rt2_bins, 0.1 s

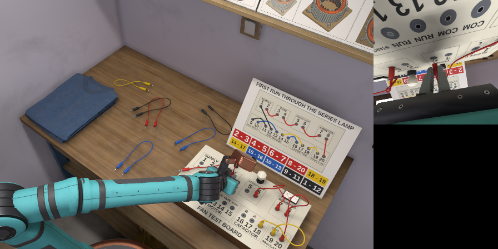R 347 -451 91, 63 -39 -67, 53 85 0, 11. Camera -350 -359 1153, 66 6 -75, 9 -100 -1

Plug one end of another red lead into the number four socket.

0 126 129 128 128 128 128 237
